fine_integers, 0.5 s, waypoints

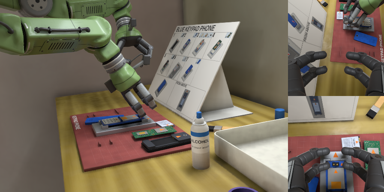R 564 -15 44, 47 -3 -88, -8 -100 -1, 22, tips 18 -19 131, 18 19 131, -18 22 131, -18 -21 132. L 616 189 148, -1 -53 -85, -100 1 0, 38, tips 18 27 130, 18 -27 131, -18 -27 130, -18 27 130. Camera 275 -785 275, 34 91 -22, 93 -36 -8
56359,-1517,4372,30295,-1278,7642,2207,1843,-1925,13060,1842,1882,13070,-1842,2179,13138,-1842,-2131,13169,61615,18882,14783,18986,-19110,5411,3788,1842,2718,13031,1842,-2670,13059,-1842,-2655,13040,-1842,2663,13044

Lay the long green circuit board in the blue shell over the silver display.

56522,-10709,6872,30278,-1095,7640,4700,1843,-3167,13159,1842,3138,13075,-1842,3203,13074,-1842,-3192,13077,61624,18877,14795,19034,-19110,5408,3853,1842,2681,12978,1842,-2786,12961,-1842,-2729,12973,-1842,2735,12977
